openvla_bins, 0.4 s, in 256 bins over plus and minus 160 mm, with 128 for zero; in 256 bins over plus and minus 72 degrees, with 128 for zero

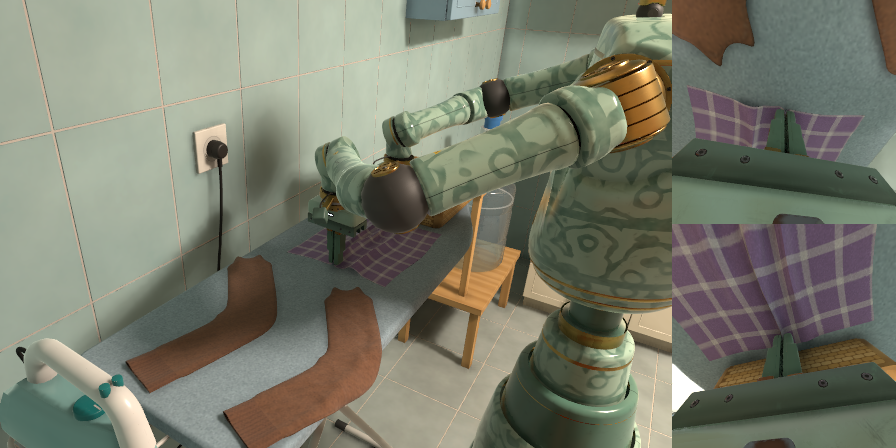R 140 -20 1226, -3 89 45, -81 -28 51, 2. L 0 67 1041, -2 89 46, -82 -28 50, 2. Base. Camera 1416, 3 -90 -44

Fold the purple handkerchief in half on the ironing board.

129 72 99 130 124 129 0 131 73 98 130 125 129 14 128 128 128
